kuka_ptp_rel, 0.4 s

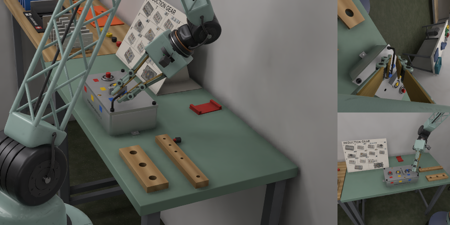R joints 64 29 118 39 67 -48, 432 -376 132, 36 60 -71, 54 49 68, 17. Torso joints 26. Base. Camera -1006 162 869, 80 -39 -46, -41 -91 5

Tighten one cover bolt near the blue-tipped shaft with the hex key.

PTP_REL {A1 -11.07, A2 -7.89, A3 2.36, A4 -18.05, A5 -13.96, A6 24.29}
GRIP(17.6)
